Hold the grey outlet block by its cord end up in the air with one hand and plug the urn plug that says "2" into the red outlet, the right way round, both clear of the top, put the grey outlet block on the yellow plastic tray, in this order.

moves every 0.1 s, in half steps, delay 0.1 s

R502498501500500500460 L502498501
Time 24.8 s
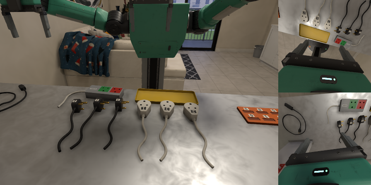C529 R402526402500600500600500500110e370497486 L510521398499600499400499499110e601484414

R507504502498500500460
R515516502496500501460e495518497
R529536501494498500467e492538492
R541558500492496500500e490542494
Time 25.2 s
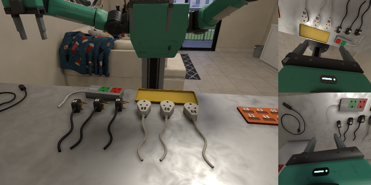C529 R404529401500600497600500500054e370498486 L510521398499600499400499499110e600484414

R551574497487496499500e492532502
R559584497485496500500e492534502
R562588501485496500500e493538498
R564590498485496498500e495526497
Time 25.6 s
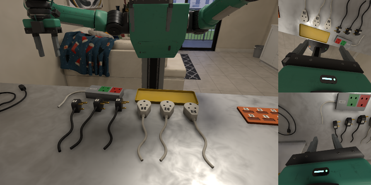C529 R417549401500599487600500504049e368509485 L510521398500600499400500499110e600484414

R559588497485496498500e498522492
R553588497485496500500e500522485
R546584493487498499500
R537574491491498498500
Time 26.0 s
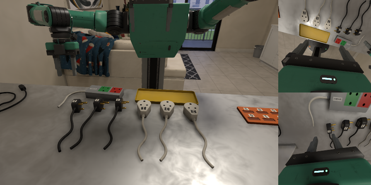C529 R428569399501597477600500506049e368513483 L510521398500600499400500499110e600484414

R525558494494498500500
R516540496
R510522499e503512487
Re499510496
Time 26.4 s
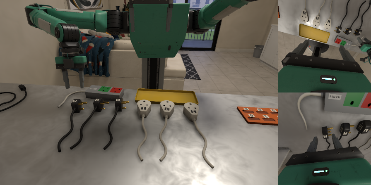C529 R432578398501597475600500507049e368514480 L510521398500600499400500499110e600484414

R502500501
R502498501498500500500
R502498501 L503500503
hold
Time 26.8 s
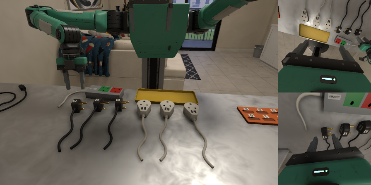C529 R432579398502597474600500507049e368515479 L510521398500600499400500499110e600484414

hold
hold
R503496503
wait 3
R502504500
R501514496
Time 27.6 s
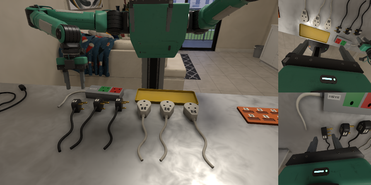C529 R432579398502597474600500507049e368515479 L510521398500600499400500499110e600484414

R500528494
R500538492500502500500
R499540490
R502538491
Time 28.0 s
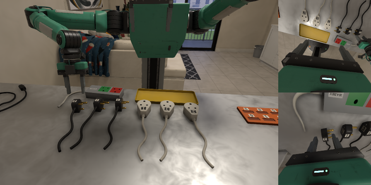C529 R432585396501597474600500506049e369516477 L510521398500600499400500499110e600484414

R502528493
R501516496500500500460
R502508500500500500460
R502502501498500500460
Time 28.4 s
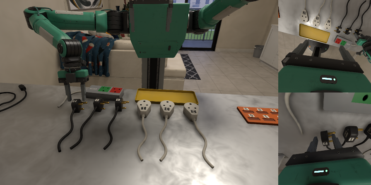C529 R432592394501597474600500506035e370517474 L510521398500600499400500499110e600484414

R502500501498500500475
hold
hold
hold
hold
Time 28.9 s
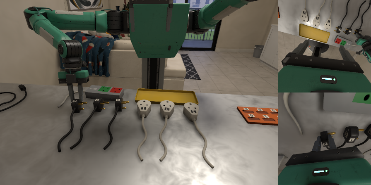C529 R432592394501596474600500506025e369517474 L510521398500600499400499499110e600484414

R500488502502504500500 L499500502497498503462
R501474504504508501500 L495502505495494503500
R501452504505512503500e506480490 L492502508491488506500
R503436503507518502500e507472488 L488506509486482510500
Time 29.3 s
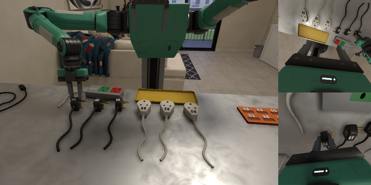C529 R432589394500597476600501502025e370516474 L509522398498600497400498496078e601484414

R506430500509522502500 L484508510485480512500
R512434499511526503500 L482508511483478513500
R523446494514530505500 L480508509481478513500
R535460491514532505500 L480508509481478513500
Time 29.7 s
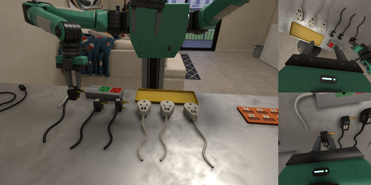C529 R434574394493599485598504481025e373508467 L504524400490598481403486480072e602482415

R542472487514534505500 L482510511483478515500
R544478487514534505500 L482510511483478515500
R546478486513534503500e545464435 L482508511483476513500
R546478486513534503500 L480506511483476513500
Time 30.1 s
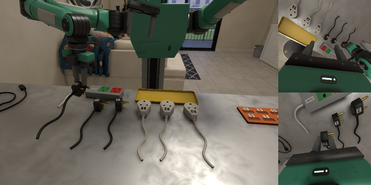C529 R442569391488599497591510460025e380502456 L500526401485594468409475467072e601480416

R544478487514534505500 L480508511481478513500
R547478488516534504500 L482508511481478513500
R548476488513534503500 L484506510483478513500
R548478486513534503500 L485506512483478513500
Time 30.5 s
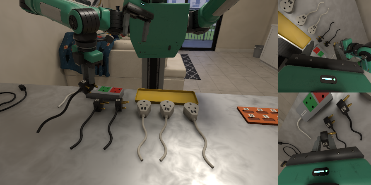C529 R452565388487598512577518439025e390496444 L495528403484587453419461456072e597475418

R548478486514536505500 L483506513481478513500
R548478488516536504500e553482456 L482506511481478513500
R548478488516534504500 L484506510483478515500
R548476486514534505500 L485506512483478515500
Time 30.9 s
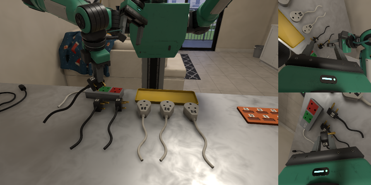C529 R464560385489595528555529422025e404491432 L490530405485576437433446449072e588471420

R550476485513534503500 L485508512481476513500e452484514
R548476486513534503500 L484508508480478511500e448486515
R548478488514534505500 L485514498482478511500e452498508
R550478487514534505500 L488522485485480512500e457510503
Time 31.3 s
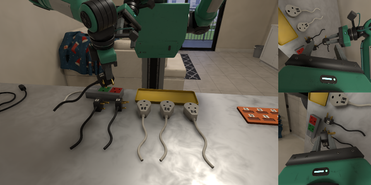C529 R473555382495592539535538414025e411490427 L487532406490567426446434448072e579468423

R552478485516534504500 L489532466486480512500
R550478485516534504500 L488540453486482510500
R544480487511530503500 L490542451486484510500
R537482491509526502500 L491536457488486509500
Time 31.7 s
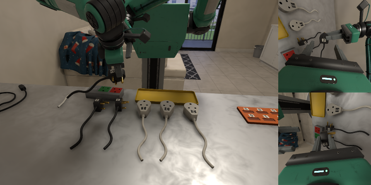C529 R485551378505586550508550414025e423490420 L484542396497557418461424448072e568473422

R526486496506518500500 L494526468491490506500
R516492498504508501500e518498491 L497516480495494503500
L500508492
hold
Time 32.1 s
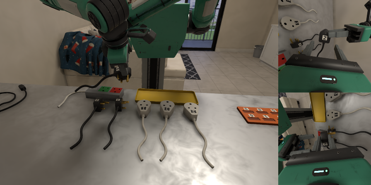C529 R489549377509585553501553415025e425490419 L483546391500553415466421450072e565477421

hold
R501498504500502500500
hold
hold
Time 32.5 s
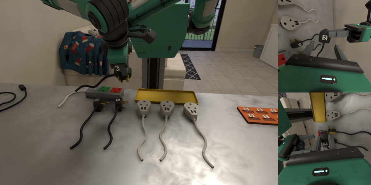C529 R489549377509585553500553415025e425490419 L483546391500553415466421450072e565477420

hold
hold
L503496503
L505496505
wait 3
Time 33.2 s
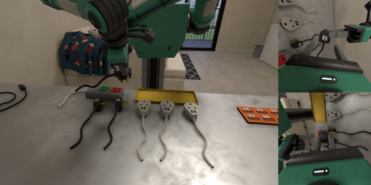C529 R489549377509585553500553415025e425490419 L483546391500553415466421450072e565477420

L501502496
L503506489498500499500
L505514478
L507518471500498498500
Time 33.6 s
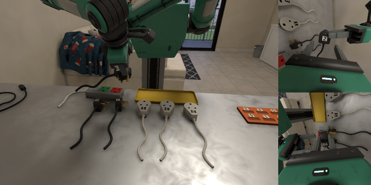C529 R489549377509585553500553415025e425490419 L483548388501553415465420450072e565478420

L506520467
L504520468
L503516472
L503512479
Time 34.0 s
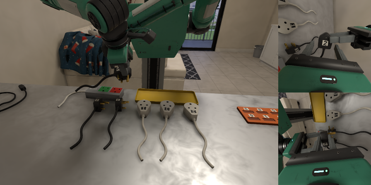C529 R489549377509585553500553415025e425490419 L484552381502553415465421450072e566481418

L501508489
L501502498500500500460
L502498500500500500460
L502498500500500500460
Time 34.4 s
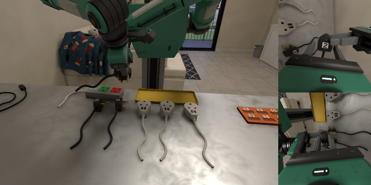C529 R489549377509585553500553415025e425490419 L484554379502553415465421450050e566482417

L502500501500500500490
L502500501500500500490
R502496501500500502500 L502500501500500500490
hold
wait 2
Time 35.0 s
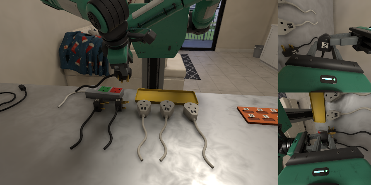C529 R489549377509585552500553415025e425490419 L484554379502553415465421450049e566483417

R501496504500500502517
hold
hold
hold
R502494500
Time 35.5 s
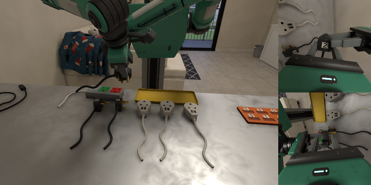C529 R489549377509585553500553415042e425490419 L484554379502553415465421450049e565483417

R501488496
R498478490500500498500 L503496503
R491468488497500497500 L503496503500502500500
R479472497495502495540 L507494502500506500500
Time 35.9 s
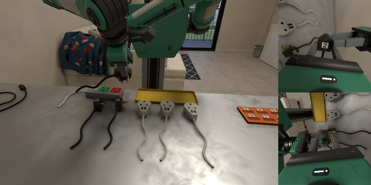C529 R488547375509585553500553415042e426489419 L484554379502553415465421450049e566483417

R464484513491506490540 L511492503502514500500
R446502532486510485540 L516490506506524500500
R432518550483512482540e388512572 L522488507506530500500
R425530560481512480540e380522588 L526486506508534500500
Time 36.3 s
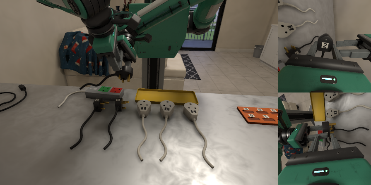C529 R480544377518587546500547412042e414489426 L486553379493555417459422452049e572481416

R427532564480512478540e384534597 L528488505510536499500
R435534562480512478522 L529486507508538500500
R445540561480512478500 L527486508508538500500
R456550561480514478500 L523486509508538500500e580496506
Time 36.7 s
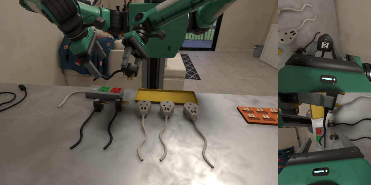C529 R464551390536588530498533406104e388496447 L491551381471560425447425461049e592479416

R466558560480514478500 L519488510508536500500e573496510
R473560563480512478500 L516488513510536499500e565498510
R476560562482512478500 L511488512510538499500e555496513
R476560560480512478500 L511488510510538499500e545490515
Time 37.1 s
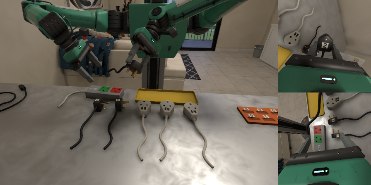C529 R455564403553584512493519402104e371510471 L495548383452564440437428472049e608478418

R474562560480512478500 L511488512510536499500e535486518
R476558560482512478500 L509486512508536500500e529484517
R479552555482512480500 L510488514508538500500e527496510
R484542541486510485500 L511486512508538500500e536528495
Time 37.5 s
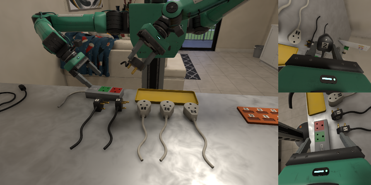C529 R449578416567574495486506401104e365525498 L497546385438568460431429486049e616475422

R490528527491506490500 L513488511508538500500e544568478
R496514516 L514488513508538500500
R500504506498500499500 L512486515510540499500
L513486517508540500500
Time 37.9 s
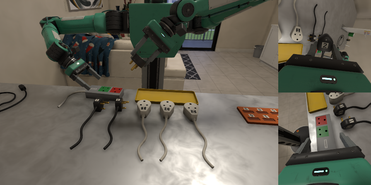C529 R446585422573567486481500402104e365531512 L500543387430570486429430504049e627491418

R501498504 L512486515508538500500
L512486515508538500500
L514484515508538500500
L516486513508536500500
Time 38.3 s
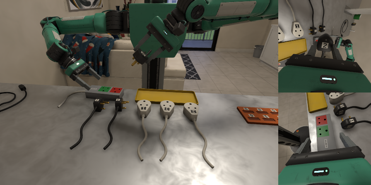C529 R446585423573567486481499402104e365531512 L502540390430571509431430518049e629502415

L516486513508534500500
L513488511506530500500
L510490508504522501500
L506494507504512499500e486500495
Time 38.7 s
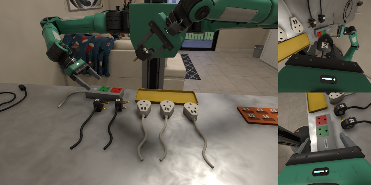C529 R446585422573567486481500402104e365531512 L505538392435570530438428531049e626509413

L503496505502504500500
hold
hold
R502506501
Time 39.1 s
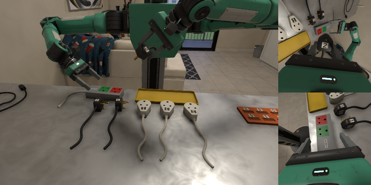C529 R446585423573567486481500402104e365531512 L505537393437569535439428533049e624509412

R504516501
R508528500500502500500
R512536499
R515538500
